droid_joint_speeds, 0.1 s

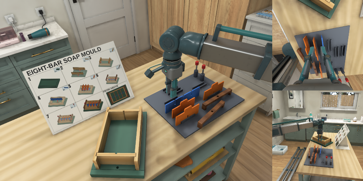R joints 61 97 157 143 0 -97 -53, 420 -659 146, 1 0 -100, -13 -99 0, 19. Torso joints 618. Base. Camera 810 -191 657, -35 -70 -63, -85 52 -10

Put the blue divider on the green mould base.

[0.28, -0.05, -0.018, -0.017, 0.00, 0.00, -0.54, 0.80, 0.000, 0.000, 0.000, 0.00]
